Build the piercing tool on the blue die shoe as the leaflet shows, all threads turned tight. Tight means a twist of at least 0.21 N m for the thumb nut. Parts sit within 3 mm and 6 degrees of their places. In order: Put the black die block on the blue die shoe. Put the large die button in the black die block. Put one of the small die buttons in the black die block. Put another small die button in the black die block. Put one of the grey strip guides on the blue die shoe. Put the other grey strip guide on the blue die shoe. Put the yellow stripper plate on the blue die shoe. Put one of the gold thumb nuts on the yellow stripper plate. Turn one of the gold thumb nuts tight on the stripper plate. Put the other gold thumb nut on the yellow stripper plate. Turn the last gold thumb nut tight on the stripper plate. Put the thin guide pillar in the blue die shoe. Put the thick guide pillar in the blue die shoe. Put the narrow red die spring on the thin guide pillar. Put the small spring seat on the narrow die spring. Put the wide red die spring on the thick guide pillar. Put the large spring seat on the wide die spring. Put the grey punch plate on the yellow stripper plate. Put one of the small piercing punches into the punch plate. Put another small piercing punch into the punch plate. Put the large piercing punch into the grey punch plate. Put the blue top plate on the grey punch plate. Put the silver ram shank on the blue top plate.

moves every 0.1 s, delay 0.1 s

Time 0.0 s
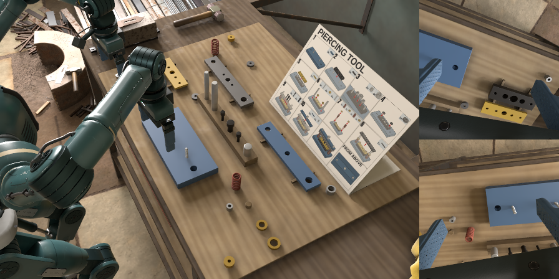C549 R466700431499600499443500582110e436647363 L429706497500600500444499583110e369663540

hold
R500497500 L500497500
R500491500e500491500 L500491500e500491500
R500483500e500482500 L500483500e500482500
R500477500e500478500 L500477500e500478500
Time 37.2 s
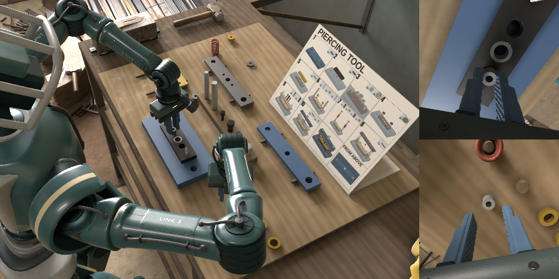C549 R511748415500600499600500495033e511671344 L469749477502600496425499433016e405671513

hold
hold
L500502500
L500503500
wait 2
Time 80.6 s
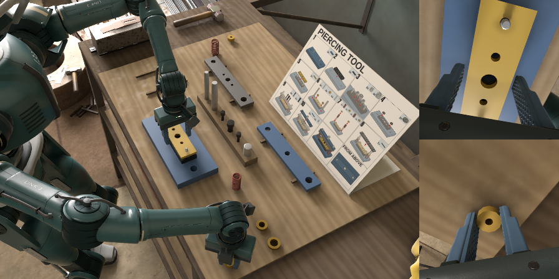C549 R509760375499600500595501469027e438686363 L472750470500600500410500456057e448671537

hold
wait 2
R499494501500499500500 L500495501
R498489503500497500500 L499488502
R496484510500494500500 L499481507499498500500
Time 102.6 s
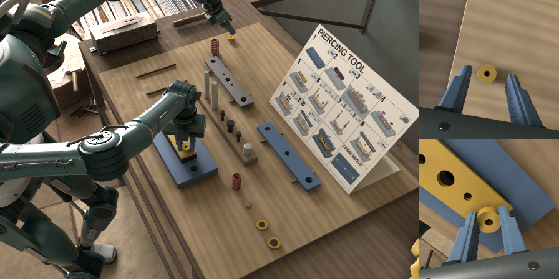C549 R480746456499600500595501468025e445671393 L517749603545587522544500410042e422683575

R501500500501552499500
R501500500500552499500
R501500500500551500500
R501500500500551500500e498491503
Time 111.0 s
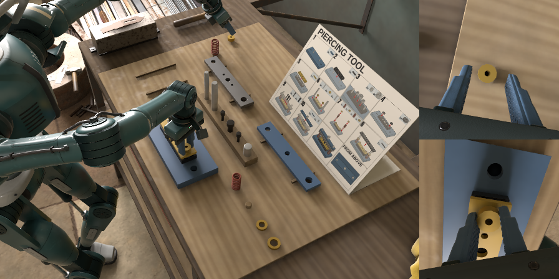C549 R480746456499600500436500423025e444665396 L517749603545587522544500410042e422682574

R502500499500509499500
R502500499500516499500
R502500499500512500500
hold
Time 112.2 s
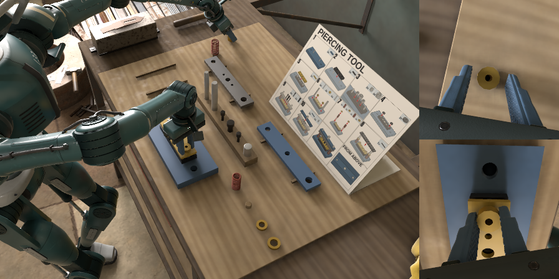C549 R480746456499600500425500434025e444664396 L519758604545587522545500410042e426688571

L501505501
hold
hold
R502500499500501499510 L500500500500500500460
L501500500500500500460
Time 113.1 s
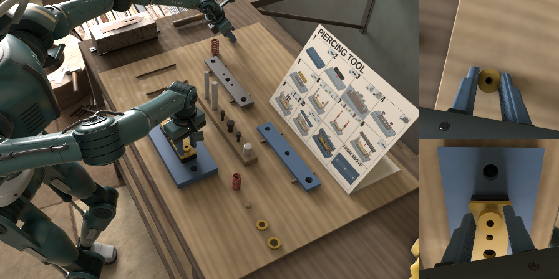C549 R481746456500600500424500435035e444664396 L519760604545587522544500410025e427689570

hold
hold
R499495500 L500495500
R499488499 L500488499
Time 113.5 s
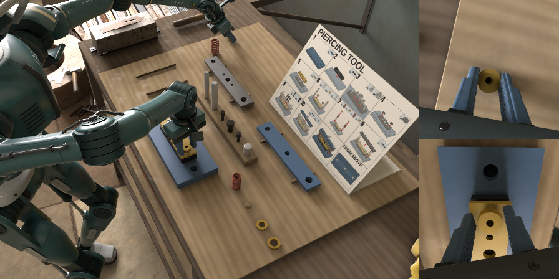C549 R481745456500600500424500435035e444664396 L519759604545587522544500410025e426689570

R499479496 L498479496500499500500
R499473491 L496473492
R497473477 L492469482500499500500
R494476462 L488470471500498500500
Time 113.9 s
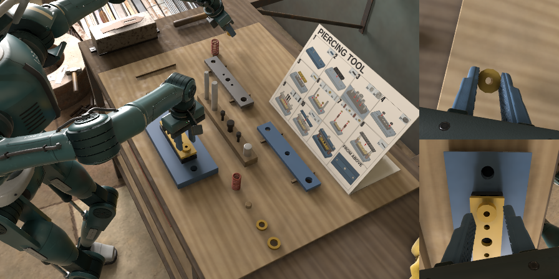C549 R480735451500600500424500435035e441657390 L517748600544587523546500411025e421682575

R493481450 L484474461500497500500
R493487444500500501500 L480481454500497501500
R492492442e479491453 L479488451500497501500
R492495442 L479493449500497500500
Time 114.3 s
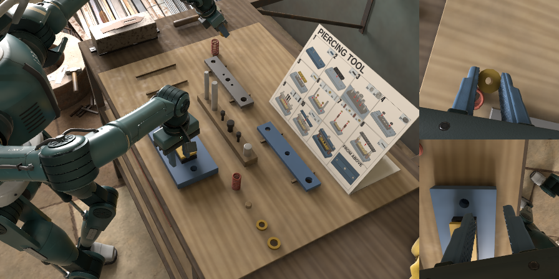C549 R476728427500600501424500435035e434652369 L509739580543587525549500413025e413676580

R492496446 L478496448499497500500e495494502
R493498451 L478497448499497501500e500492499
R495502459 L478498448500496501500
R496505468 L478499448500496501500
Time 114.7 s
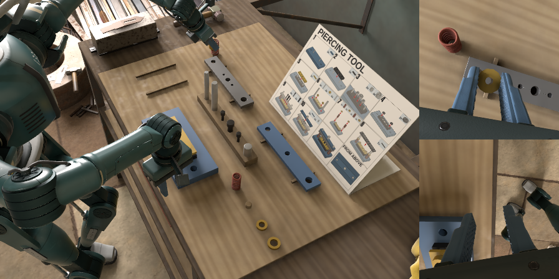C549 R473728404500600501424500435035e424653353 L497737555542586528555500416025e412674580

R497509479499501500500 L479499448500496500500
R498510489 L478499447500497500500
R500507496 L478498448500497501500e521490485
L478498448499496501500e526488479
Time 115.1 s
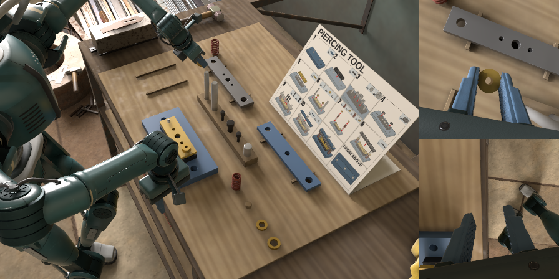C549 R472731400500600500424500435035e421655349 L488736535541586529558500419025e419671575

L478498447499496500500
R500500500 L478498447500497500500
L478498448500497501500
L479498448499497501500e530492464
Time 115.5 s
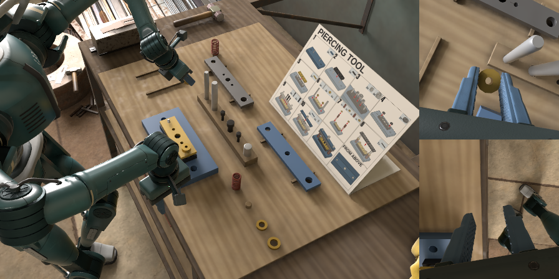C549 R472731400500600500424500435035e421654349 L477735510538587532563500423025e432668563

L479499450499498500500e528492460
L479499453500498500500
L482502459
L486506467500499500500
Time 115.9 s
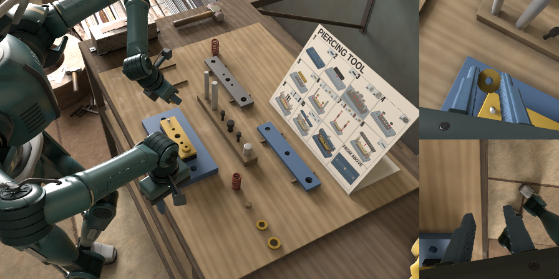C549 R472731400500600500424500435035e421654349 L469735492538587533565500424025e443666546

L490510477500499500500
L494512486
L498510494
L500505498499500500500
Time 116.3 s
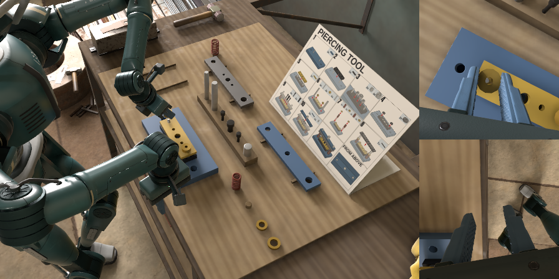C549 R472731400500600500424500435035e421654349 L466739485537587533566501425025e447668538

L500502500
hold
hold
hold
L500502501
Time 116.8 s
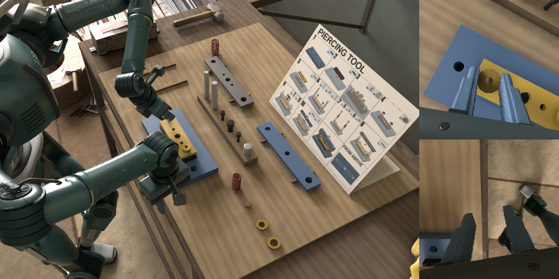C549 R472731400500600500424500435035e421654349 L466740485537587533566500425025e447669539

L500503501501500500500
L500503501
hold
L500502500
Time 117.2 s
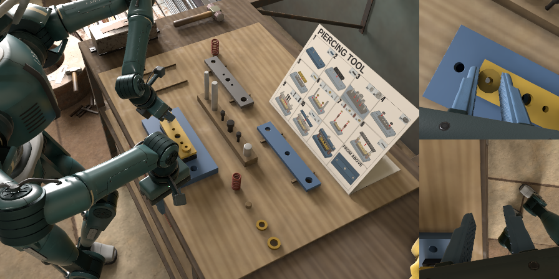C549 R472731400500600500424500435035e421654349 L466741486537587533566501425025e447669538

L500502500
L500503500
L500503500
L500502500
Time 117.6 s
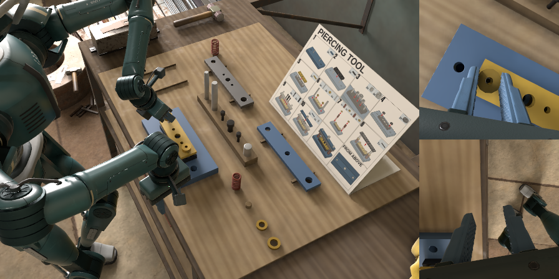C549 R472731400500600500424500435035e421654349 L466743486537587533566501425025e447670538

hold
hold
L500501500
L500502500
L500503500
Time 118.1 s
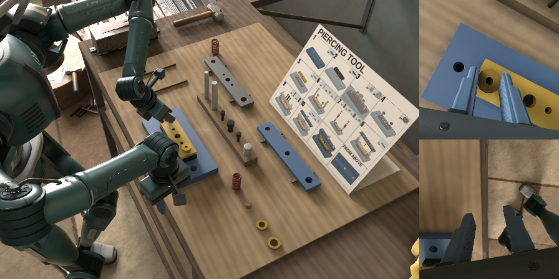C549 R472731400500600500424500435035e421654349 L466743486537587533566500425025e447670538

L500503500500500500512
hold
L500501500
hold
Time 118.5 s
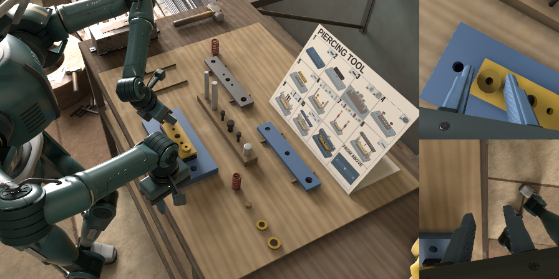C549 R472731400500600500424500435035e421654349 L466744486537587533566500425037e448671538

hold
L500500500498499502500
L500500500495499505500
L500501500493499508500
L500501500491499509500
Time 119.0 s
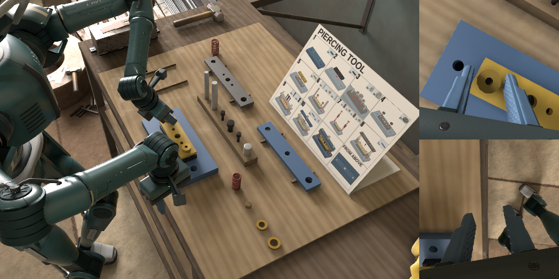C549 R472731400500600500424500435035e421654349 L466744486532590529567500426037e446672542

L500501500490498510500e492500518
L500501500490498510500
L499501499490498510500
L498501499490499510500
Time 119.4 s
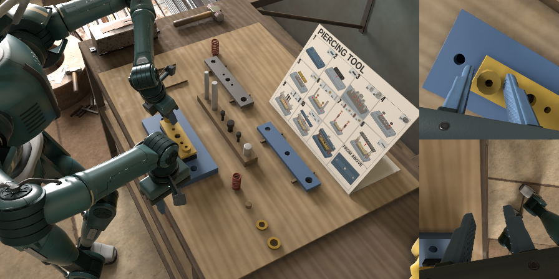C549 R472731400500600500424500435035e421655349 L466745485517597517569500427037e443673549

L499500499491499510500
L499501499491498509500
L499501499493498507500
L499501499495499505500
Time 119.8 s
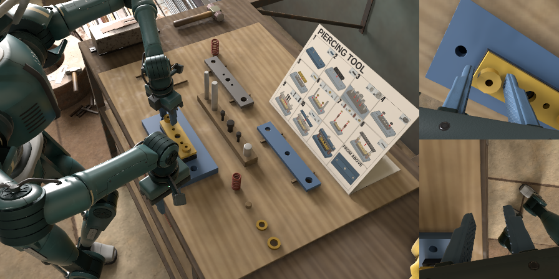C549 R472731400500600500424500435035e421655349 L465745485503600503571500429037e441676553

hold
L500500500499500501500
hold
hold
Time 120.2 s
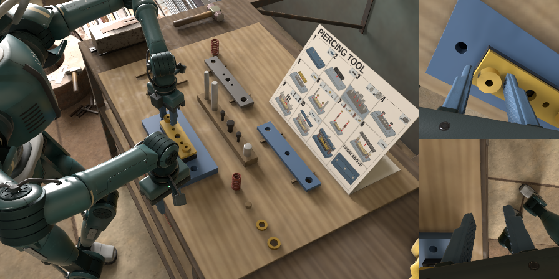C549 R472731400500600500424500435035e421655349 L465745485499600500571501429037e440677554

L500500500500500499500
L500500500500501499463
hold
hold
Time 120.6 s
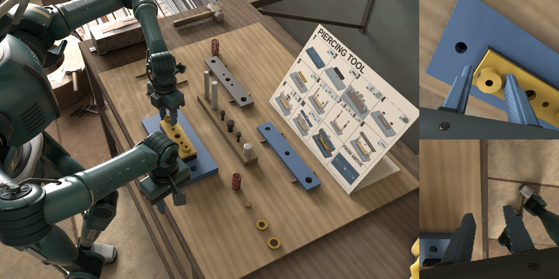C549 R472731400500600500424500435035e421655349 L465745485500600500570500429029e440677554

L499500500
hold
hold
hold
L499501500500501500500
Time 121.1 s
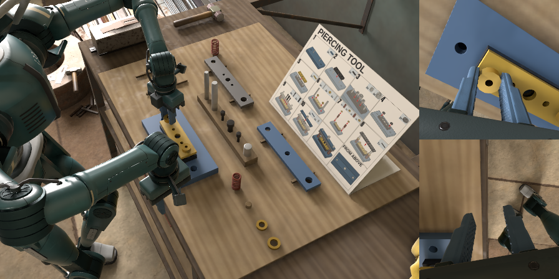C549 R472731400500600500424500435035e421655349 L465745485500600500570500429025e440677554

L499501500500511500500
L499501500500525500500
L499501500500538500500
L499501500500546500500
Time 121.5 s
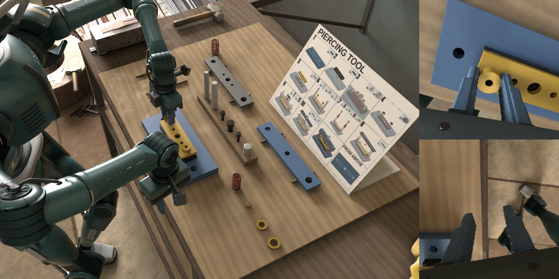C549 R472731400500600500424500435035e421655349 L465745485500600500534500406025e440677554

L499501500500549500500e500500500
L499501500500551500500
L499501500500551500500
L499501500500551500500
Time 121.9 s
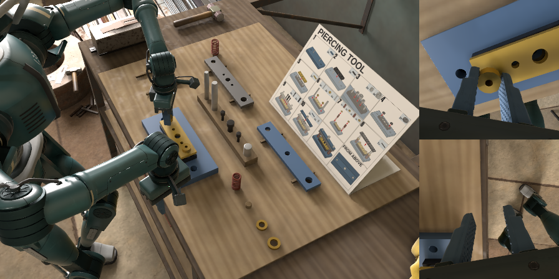C549 R472731400500600500424500435035e421654349 L465745485500600500459500409025e440678554

L499501500500551500500e500500500
L499501500500551500500
L499501501500551500500
L499501501500550500500
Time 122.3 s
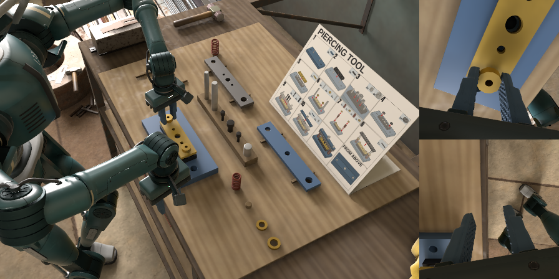C549 R472731400500600500424500435035e421654349 L465745484500600500411500455025e440678554

L499501501500550500500e500497499
L500501501500551500500
L500501501500551500500
L500501501500550500500
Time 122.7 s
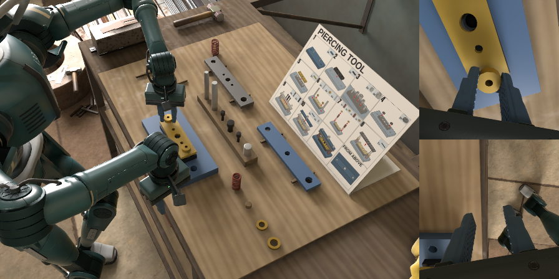C549 R472731400500600500424500435035e421655349 L465745484500600500408500539025e440678554

L500501501500550500500
L500501501500550500500
L500501501500550500500e500499500
L500501501500550500500
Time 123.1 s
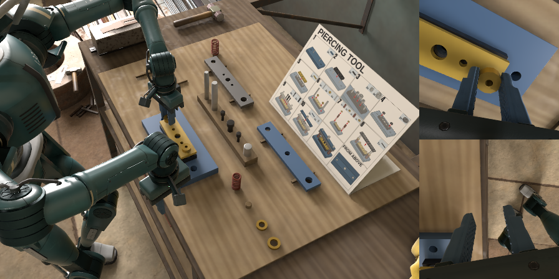C549 R472731400500600500424500435035e421654349 L465745485500600500452500588025e440678555

L500501500500551500500
L500501500500551500500
L500501500500550500500e500499500
L500501500500549500500
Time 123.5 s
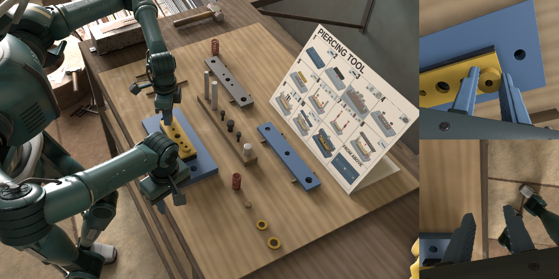C549 R472731400500600500424500435035e421654349 L465745485500600500535500594025e440678554

L500501500500547500500
L500501500500543500500
L500501500500535500500
L500501500500526500500
